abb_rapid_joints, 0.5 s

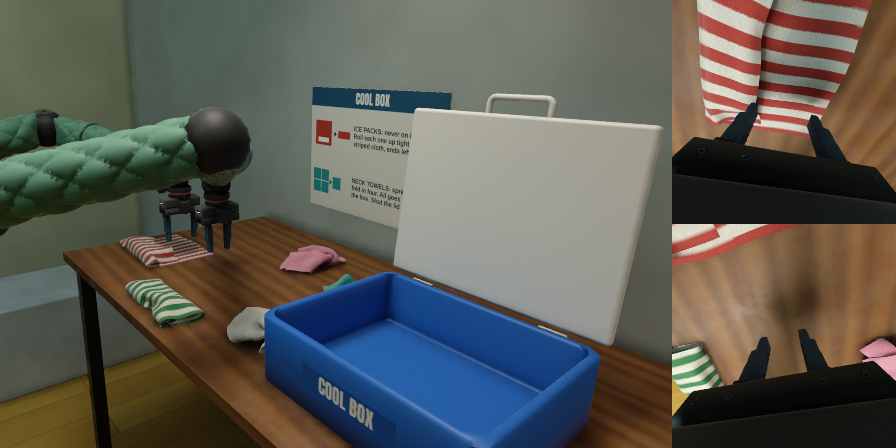R joints 114 45 -120 109 -79 73 -23, 748 -220 75, 1 0 -100, 99 -16 1, 41. L joints 100 25 -103 100 97 -80 -26, 757 -25 62, 0 0 -100, 99 -16 0, 70. Torso joints 532. Camera -76 -1317 525, 74 61 -27, 64 -77 3
T_ROB_R: MoveAbsJ [113.7,45.4,-119.6,109.0,-78.7,72.9,-23.1], vmax, fine, tool0;
T_ROB_R: g_MoveTo 40.8;
T_ROB_L: MoveAbsJ [100.0,24.8,-102.9,99.9,97.0,-79.8,-25.6], vmax, fine, tool0;
T_ROB_L: g_MoveTo 69.8;
Set_torso [531.7];

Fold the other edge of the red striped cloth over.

T_ROB_R: MoveAbsJ [112.1,39.5,-118.0,106.0,-77.7,72.4,-20.2], vmax, fine, tool0;
T_ROB_L: MoveAbsJ [100.1,28.9,-103.5,99.2,96.9,-80.1,-30.3], vmax, fine, tool0;
T_ROB_L: g_MoveTo 57.8;
